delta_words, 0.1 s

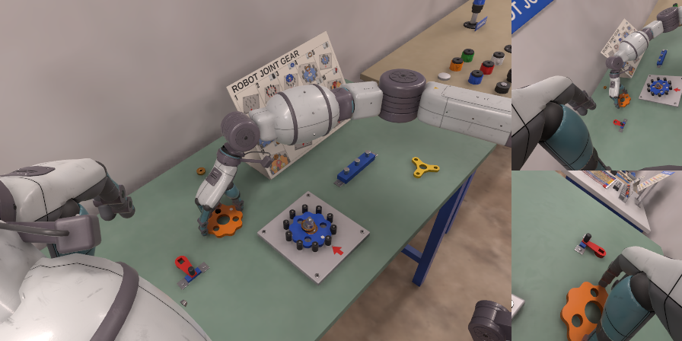R -169 800 639, -1 100 0, -76 -1 -65, 69, tips 22 -4 154, 21 115 155, 9 56 78. L -196 342 229, 0 100 0, 8 0 -100, 119, tips 21 14 152, 30 -130 154, 6 -130 154. Base. Camera 820, -7 70 71, 100 9 0

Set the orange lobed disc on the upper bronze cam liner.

R right 11 up 23 near 2 cw 3 close 15t500514501i501486501m500500500 L right 1 B500500500
